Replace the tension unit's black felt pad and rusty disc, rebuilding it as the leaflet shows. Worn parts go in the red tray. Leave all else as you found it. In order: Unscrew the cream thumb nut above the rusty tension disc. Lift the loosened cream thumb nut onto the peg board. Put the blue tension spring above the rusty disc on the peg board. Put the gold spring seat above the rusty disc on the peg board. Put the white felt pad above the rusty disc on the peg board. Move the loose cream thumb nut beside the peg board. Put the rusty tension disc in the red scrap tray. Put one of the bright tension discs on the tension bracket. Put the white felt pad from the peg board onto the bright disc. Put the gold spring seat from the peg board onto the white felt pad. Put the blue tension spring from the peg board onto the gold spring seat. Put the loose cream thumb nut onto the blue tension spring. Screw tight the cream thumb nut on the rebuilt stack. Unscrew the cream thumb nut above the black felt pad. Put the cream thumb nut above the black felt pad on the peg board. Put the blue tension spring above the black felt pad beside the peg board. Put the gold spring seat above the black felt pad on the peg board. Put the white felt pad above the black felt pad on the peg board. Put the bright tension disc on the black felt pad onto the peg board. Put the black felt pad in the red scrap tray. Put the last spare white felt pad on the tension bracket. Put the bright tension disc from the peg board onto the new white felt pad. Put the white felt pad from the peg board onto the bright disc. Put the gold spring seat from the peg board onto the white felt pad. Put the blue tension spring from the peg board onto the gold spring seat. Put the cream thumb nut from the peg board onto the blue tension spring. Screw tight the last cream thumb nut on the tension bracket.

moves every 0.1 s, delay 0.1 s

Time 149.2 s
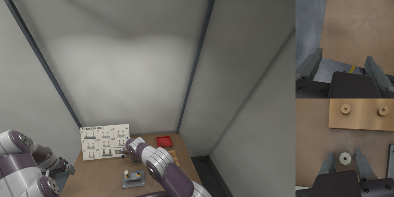C533 R481735360538591514534500406044e488626322 L372682310501600500597500523094e401566285

hold
hold
R500499499498495505500
R500498499495490511497
R500498499494487513500
R500497499494487513500
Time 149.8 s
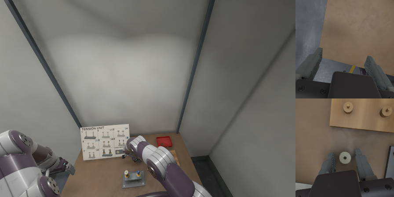C533 R481735360530594514541500409041e490623323 L372682310501600500597499523094e401566285

R500497499493488513500
R500497499492488512500
R499498499492487512500
R500498499492488511500
R500498500494493507500
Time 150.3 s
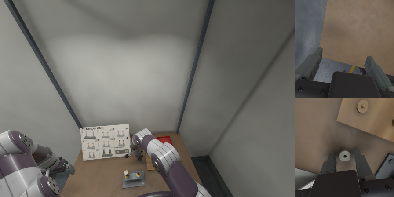C533 R480734359506600505562500421041e497616329 L372682310501600500597499523094e401566285

hold
hold
hold
hold
hold
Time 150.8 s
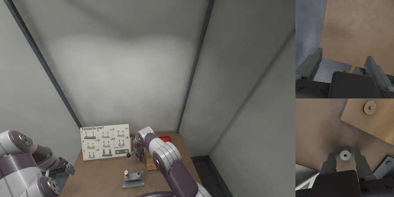C533 R480733360500600500566500425041e499615331 L372682310501600500597500523094e401566285

R502499498
hold
hold
hold
R501505499
R502510499500500500478
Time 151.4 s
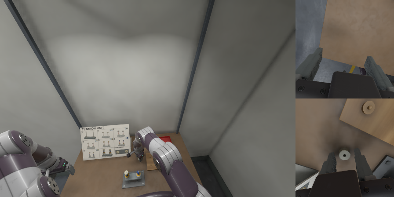C533 R480734359500600500566500425041e499615331 L372682310501600500597500523094e401566285

R502508499
hold
hold
hold
R501500499500500500493
R501500499500500500504
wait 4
R501490499
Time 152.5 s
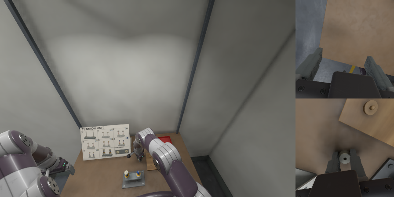C533 R480736359500600500566500425025e499618331 L372682310501600500597500523094e401566285

R501479499
R501470499
R501468499500497500500
R501471497500486500500
R501476493499472500500
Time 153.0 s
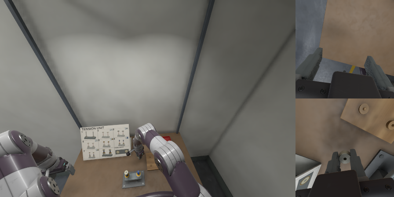C533 R480724359500600501570501428025e499607331 L372682310501600500597500523094e401566285

R502479489499458500500
R502479487500449500500
R502479484500445500500
R502479482499444500500
R502480481499444499500
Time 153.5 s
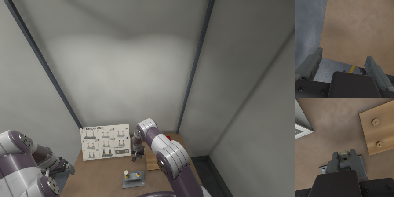C533 R480713352500600501600500505025e500595327 L372682310501600500597500523094e401566285

R502481481499445500500
R502482481499445500500
R503483480500444500500
R503483479500443500500
R502484478500444500500
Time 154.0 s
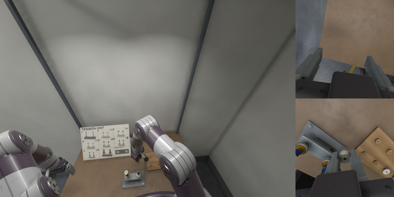C533 R481703342500600501546500589025e500584320 L372682310501600500597499523094e401566285

R502485477499444500500
R502486477499444500500
R502487477500444500500
R503489477500444500500
R503491479499444500500
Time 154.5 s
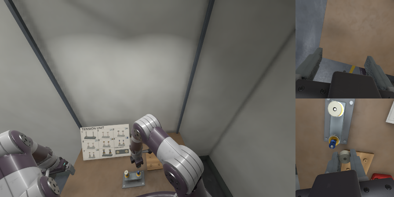C533 R482696330500600501447499585025e500575312 L372682310501600500597500523094e401566285

R502493483499446500500
R502496487500454500500
R502497492500464500500
R502499495500480500500
R501499498500493500500
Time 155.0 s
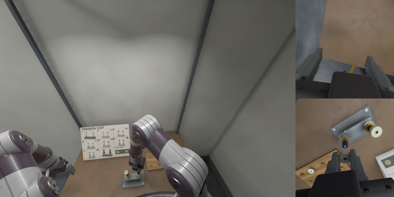C533 R482694324500600500402500519025e500571308 L372682311501600500597500523094e401566286

hold
hold
R500509499
R500519499
R501520499
